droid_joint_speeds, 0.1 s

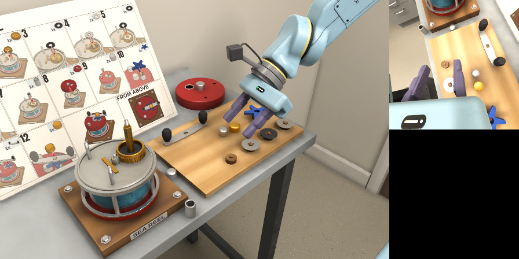R joints 46 52 59 125 28 20 59, 495 123 90, 13 78 -62, 99 -16 1, 48. Torso joints 475. Camera 137 515 449, 62 -52 -59, -65 -76 -1

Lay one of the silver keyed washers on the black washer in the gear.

[0.18, 0.13, -0.09, 0.06, -0.10, 0.01, -0.17, 0.33, 0.000]
